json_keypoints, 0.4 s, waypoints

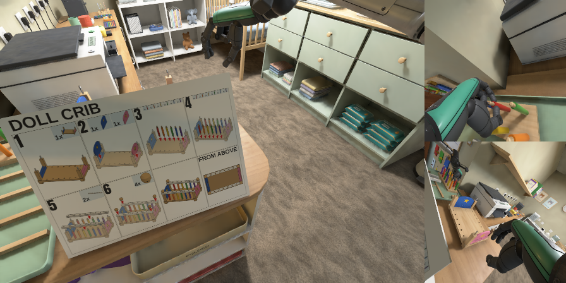R 653 107 259, 10 28 -96, 34 89 29, 34, tips 15 22 124, 24 71 125, 6 71 125, -10 40 66, -21 39 60. L 443 791 92, 1 1 -100, -35 -94 -1, 2, tips 18 -34 106, 19 -58 108, 6 -43 65, -9 -40 58, -21 -40 53. Base. Head 11 34. Camera 170 18 457, 69 16 -71, 19 -98 -4
{"right": {"points": [641.4, 74.2, 373.8, 643.9, 83.3, 251.2, 662.1, 131.4, 266.9], "thumb": [14.9, 22.2, 124.2], "index": [23.7, 70.8, 125.1], "middle": [6.1, 70.9, 124.9], "ring": [-9.7, 40.2, 65.7], "little": [-21.4, 39.3, 59.6]}, "left": {"points": [442.3, 789.7, 212.3, 439.4, 780.6, 92.2, 447.1, 801.3, 92.5], "thumb": [17.9, -33.6, 106.1], "index": [18.5, -57.9, 108.4], "middle": [6.2, -43.5, 65.1], "ring": [-9.5, -40.4, 58.5], "little": [-21.1, -40.1, 53.3]}, "base": [0.0, 0.0, 0.000], "head": [0.199, 0.599]}

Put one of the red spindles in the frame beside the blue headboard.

{"right": {"points": [641.2, 74.1, 374.0, 643.8, 83.3, 251.4, 661.9, 131.2, 267.1], "thumb": [15.0, 22.3, 124.3], "index": [23.6, 70.6, 125.1], "middle": [6.1, 71.0, 124.8], "ring": [-9.7, 39.6, 65.7], "little": [-20.9, 39.1, 59.6]}, "left": {"points": [442.1, 789.2, 273.6, 439.5, 781.0, 153.5, 446.4, 799.8, 153.8], "thumb": [17.4, -35.6, 104.6], "index": [19.4, -52.9, 105.9], "middle": [6.2, -44.5, 64.8], "ring": [-10.1, -42.8, 57.0], "little": [-20.7, -40.1, 53.3]}}
